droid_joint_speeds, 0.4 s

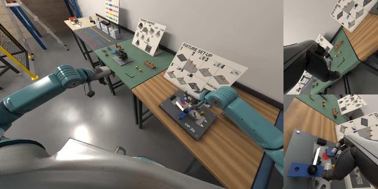R joints 42 40 -49 109 38 -69 28, 491 -166 92, 0 0 -100, 91 40 0, 20, tips 16 22 107, 17 71 108, 6 44 74. L joints 7 65 -9 129 38 -49 17, 468 310 192, 41 7 -91, -83 45 -34, 24, tips 15 -20 124, 15 -74 125, 6 -44 74. Torso joints 404. Base. Camera 112 19 575, 60 16 -78, 26 -97 0

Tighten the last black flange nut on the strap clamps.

[0.34, -0.15, -0.08, -0.73, 0.74, 0.29, -1.14, 0.79, 0.000, 0.000, 0.000, 0.000, 0.000, 0.000, 0.000, 0.000, 0.000, 0.00, 0.00, 0.00, 0.00, 0.00, 0.00, 0.00, 0.75, 0.000, 0.000, 0.000, 0.000, 0.000, 0.000, 0.000, 0.000, 0.000, 0.000, 0.000, 0.000, 0.000]
